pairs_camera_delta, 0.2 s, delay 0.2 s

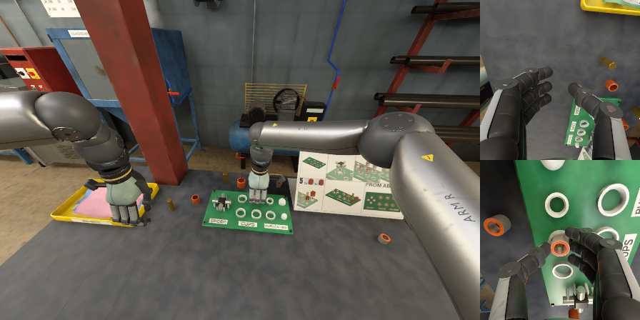R 71 155 676, -1 80 61, -10 60 -79, 24, tips 0 -21 146, 23 16 146, 0 20 147, -23 18 146. L -282 153 466, 0 79 61, 9 -61 79, 23, tips 0 21 145, 23 -19 146, 0 -19 146, -23 -19 146. Base. Head 6 37. Camera 560, 0 -79 -61

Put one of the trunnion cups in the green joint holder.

R: position x=+0 y=+0 z=+1 rotation rx=+0.1 ry=+0.0 rz=+0.0 grip=+2 thumb thumb_x=+0 thumb_y=-1 thumb_z=+0 index index_x=+0 index_y=+0 index_z=+0 middle middle_x=+0 middle_y=+1 middle_z=+0 ring ring_x=+0 ring_y=+1 ring_z=+0 | L: position x=+0 y=+0 z=+1 grip=+1 thumb thumb_x=+0 thumb_y=+0 thumb_z=+0 index index_x=+0 index_y=+1 index_z=+0 middle middle_x=+0 middle_y=+0 middle_z=+0 ring ring_x=+0 ring_y=+0 ring_z=+0 | base forward=+0 left=+0 turn_left=+0.0
